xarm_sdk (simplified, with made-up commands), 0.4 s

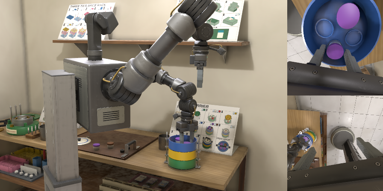R 414 -264 515, 0 0 -100, -64 -77 0, 110. L 553 4 143, 0 0 -100, 100 -2 0, 51. Camera -431 -1314 715, 47 86 -19, 88 -48 0
right.set_servo_cartesian([413.6, -263.7, 515.0, -179.8, 0.2, -40.0])
right.set_gripper_position(850)
left.set_servo_cartesian([552.6, 3.8, 143.0, 179.9, -0.1, 88.6])
left.set_gripper_position(393)

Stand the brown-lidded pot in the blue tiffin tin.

right.set_servo_cartesian([413.7, -263.6, 515.1, -179.9, 0.2, -40.0])
left.set_servo_cartesian([552.8, 3.7, 160.9, 179.8, -0.1, 88.7])
